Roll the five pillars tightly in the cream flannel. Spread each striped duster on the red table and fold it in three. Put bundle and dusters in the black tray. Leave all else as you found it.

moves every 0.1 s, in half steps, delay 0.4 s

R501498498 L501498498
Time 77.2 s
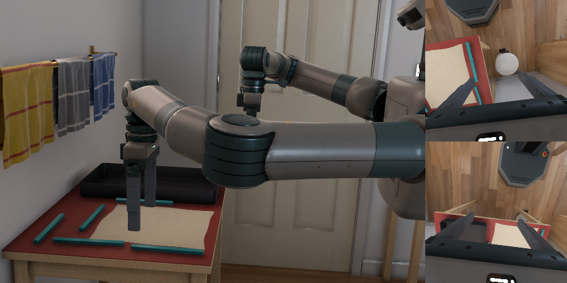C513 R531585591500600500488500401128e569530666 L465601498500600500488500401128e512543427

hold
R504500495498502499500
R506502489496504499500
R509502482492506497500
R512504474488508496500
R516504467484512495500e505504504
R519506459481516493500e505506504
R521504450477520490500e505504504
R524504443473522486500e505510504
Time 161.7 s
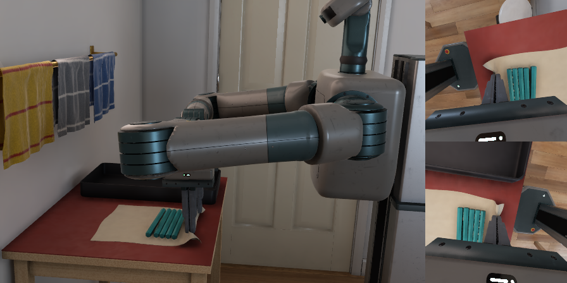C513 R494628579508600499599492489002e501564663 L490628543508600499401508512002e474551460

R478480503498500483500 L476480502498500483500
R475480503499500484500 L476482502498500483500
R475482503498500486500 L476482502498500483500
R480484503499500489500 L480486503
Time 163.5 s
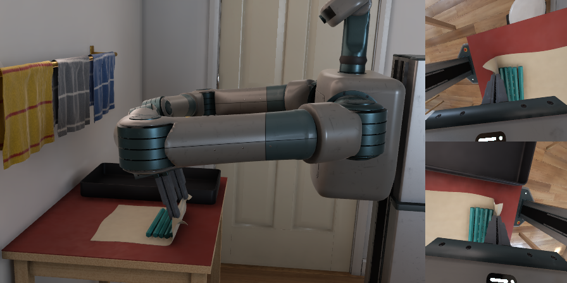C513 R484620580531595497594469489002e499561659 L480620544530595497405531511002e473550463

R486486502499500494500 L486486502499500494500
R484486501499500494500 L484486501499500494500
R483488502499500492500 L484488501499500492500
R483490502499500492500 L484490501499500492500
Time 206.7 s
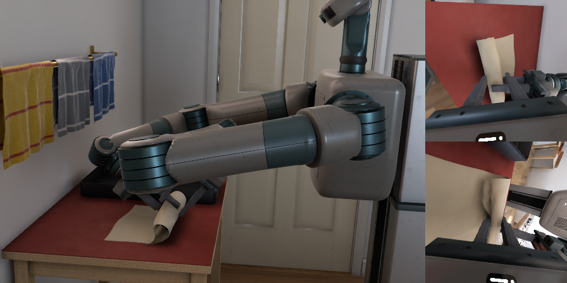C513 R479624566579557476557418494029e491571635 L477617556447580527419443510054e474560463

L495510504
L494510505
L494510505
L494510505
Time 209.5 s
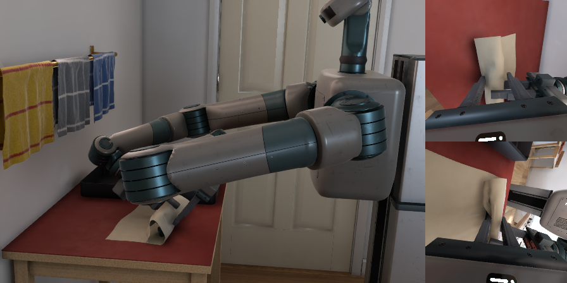C513 R478624566579557476557418493027e491571635 L472624559447580527419443510060e475565463

hold
hold
hold
L507490498502500501511
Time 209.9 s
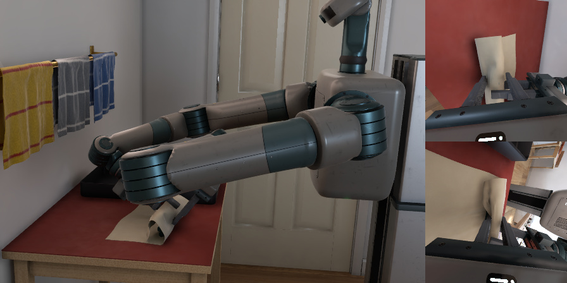C513 R478624566579557476557418493027e491571635 L472624559447580527419443510053e475565463

L512482494500500500513
L516472489500500497500
L517468488501502493500
L511472489502504484500
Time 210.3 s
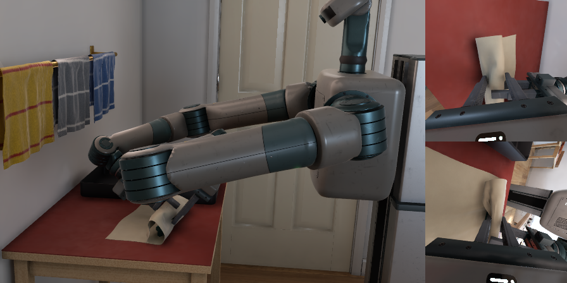C513 R478624566579557476557418493027e491571635 L472624559447580527419443510053e474565464

L506476489502506474500
R500500500 L499482492503508470500
R499502502 L496482492504508465500
R497504500 L495482491504508465500
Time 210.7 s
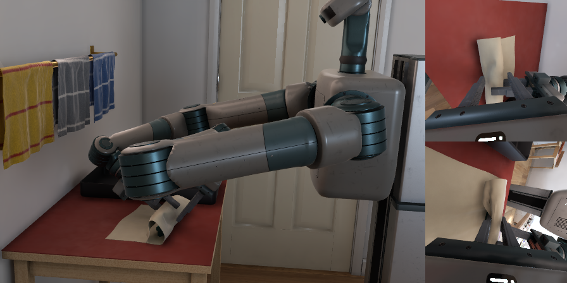C513 R478624566579557476557418493027e491571635 L474620557449581527417445510066e474562462

R497506500 L496482492504508465500
R497506500 L496486495506508466500
R499506502 L497494498506508466500
R499506502 L496508505503508467500
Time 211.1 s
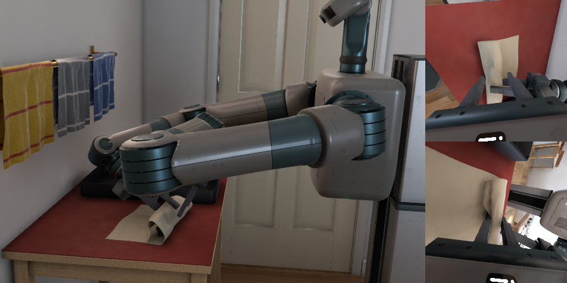C513 R478625566579557476557418493027e491572635 L473617555467589531408462513066e477556452

R499506502 L497522510503508467500
R499508502 L499526512501508473500
R500508503 L500524510502506478500
R502504501 L502514507
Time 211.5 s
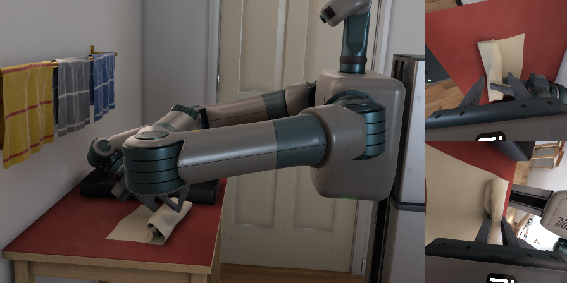C513 R477626566579557476557418493027e491572634 L473616555484593534404478516066e478555448

L502506504
hold
hold
hold
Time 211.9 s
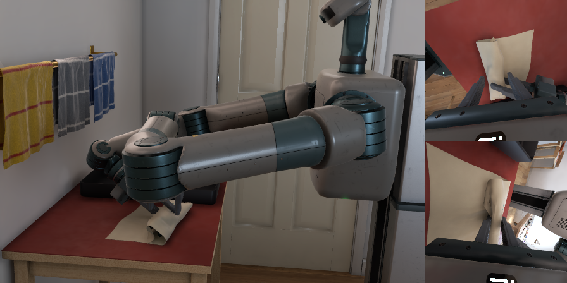C513 R477628566579557476557418493027e491573633 L472620556501594535402493520066e478557448

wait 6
L502500501
L502504501
L503508502
L503510502e499504504
L503512502e499504504
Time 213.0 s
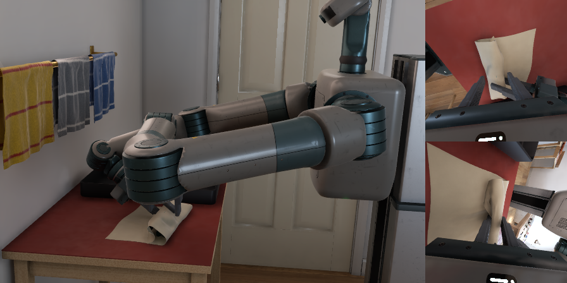C513 R477628566579557476557418493027e491573633 L472620556502594535402494521066e478558449

L503512502e499504504
L503514502
L503514502
L502514501
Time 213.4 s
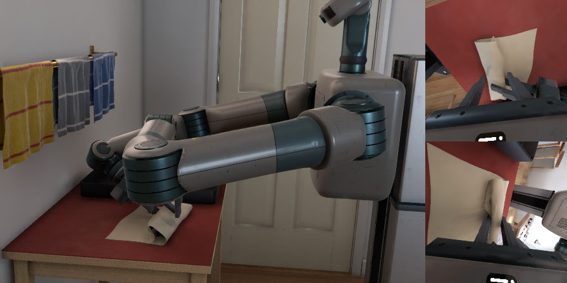C513 R477628566579557476557418493027e491573633 L472622557502594535402494521066e478559449

L500512503
L500512503
L502512504
L503512502
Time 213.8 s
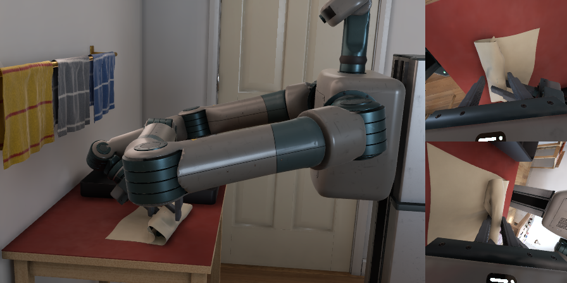C513 R477628566579557476557418493027e491573633 L472625557502594535402494521066e478560449

L503514502
L502514501
L502514501
L502512501
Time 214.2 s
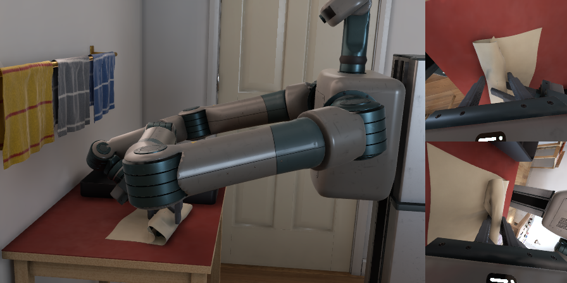C513 R477628566579557476557418493027e491573633 L472627557502594535402494521066e478561449

L503510502
L502508504
L502506501
L502502501
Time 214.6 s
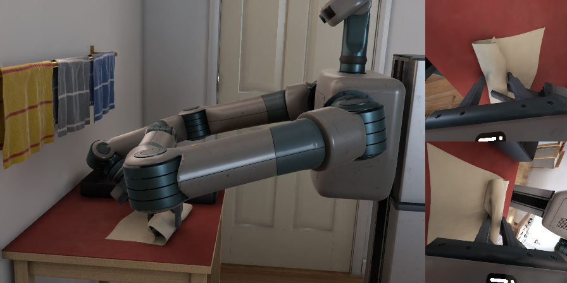C513 R477628566579557476557418493027e491573633 L472629558502594535402494521066e479563450

hold
hold
L502498501500500500497
L502498501500500500496
